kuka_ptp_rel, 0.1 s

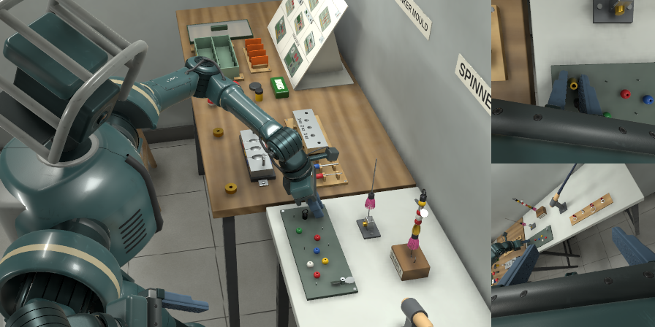R joints -27 72 93 130 -63 98 41, 276 -361 384, 68 35 -65, 9 -91 -40, 110. L joints 60 63 -76 114 -126 70 53, 475 273 24, 39 -1 -92, -4 -100 0, 18. Torso joints 351. Base. Camera 366 -790 1044, -4 77 -64, 100 3 -3

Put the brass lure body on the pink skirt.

L: GRIP(0.0)
